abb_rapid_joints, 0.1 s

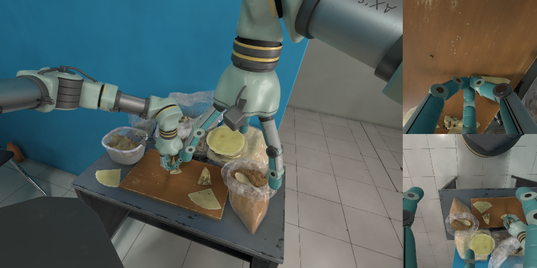R joints 99 5 -78 90 -126 128 131, 449 52 383, 0 0 -100, 0 100 0, 142, tips 0 -82 147, 71 41 147, -71 41 147. L joints 63 50 -84 77 -130 84 87, 528 380 44, 4 1 -100, 14 99 2, 0, tips 0 7 148, 5 -3 147, -8 -5 148. Torso joints 266. Camera 212 -116 616, 55 60 -58, 77 -64 7
T_ROB_R: MoveAbsJ [99.4,4.8,-78.3,89.9,-126.5,128.2,131.1], vmax, fine, tool0;
T_ROB_R: g_MoveTo 142.1;
T_ROB_R: Set_thumb [0.0,-81.8,146.7];
T_ROB_R: Set_index [70.7,40.8,146.7];
T_ROB_R: Set_middle [-70.7,40.8,146.7];
T_ROB_L: MoveAbsJ [62.8,49.8,-83.7,77.4,-130.3,83.5,87.4], vmax, fine, tool0;
T_ROB_L: g_MoveTo 0.0;
T_ROB_L: Set_thumb [0.0,7.0,147.8];
T_ROB_L: Set_index [4.7,-3.4,147.4];
T_ROB_L: Set_middle [-7.7,-5.5,147.8];
Set_torso [266.4];

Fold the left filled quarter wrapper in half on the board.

T_ROB_L: MoveAbsJ [62.2,49.8,-83.4,79.5,-132.9,82.1,90.9], vmax, fine, tool0;
T_ROB_L: g_MoveTo 16.7;
T_ROB_L: Set_thumb [0.0,17.7,146.7];
T_ROB_L: Set_index [15.2,-8.8,146.7];
T_ROB_L: Set_middle [-15.3,-9.0,146.6];
